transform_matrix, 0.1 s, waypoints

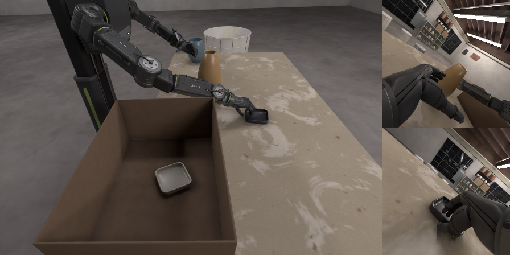R 725 -227 18, 36 10 -93, 93 8 37, 22, tips 13 23 104, 17 57 106, 3 57 106, -11 58 102, -23 59 92. L 421 73 216, -11 -99 -9, -99 11 1, 81, tips 13 10 103, 18 -89 104, 3 -89 105, -11 -90 102, -24 -88 86. Camera 543 -1051 572, -8 78 -62, 100 7 -4
right matrix: -0.114 0.927 0.359 0.725 0.991 0.083 0.101 -0.227 0.064 0.367 -0.928 0.018; gripper: 0.022; thumb: 0.013 0.023 0.104; index: 0.017 0.057 0.106; middle: 0.003 0.057 0.106; ring: -0.011 0.058 0.102; little: -0.023 0.059 0.092
left matrix: 0.005 -0.994 -0.107 0.421 -0.088 0.106 -0.990 0.073 0.996 0.015 -0.086 0.216; gripper: 0.081; thumb: 0.013 0.010 0.103; index: 0.018 -0.089 0.104; middle: 0.003 -0.089 0.105; ring: -0.011 -0.090 0.102; little: -0.024 -0.088 0.086

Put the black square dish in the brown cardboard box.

right matrix: -0.104 0.926 0.363 0.725 0.992 0.070 0.106 -0.227 0.072 0.371 -0.926 0.015; gripper: 0.023; thumb: 0.013 0.021 0.104; little: -0.024 0.059 0.092
left matrix: 0.005 -0.994 -0.107 0.421 -0.088 0.106 -0.990 0.073 0.996 0.014 -0.087 0.215
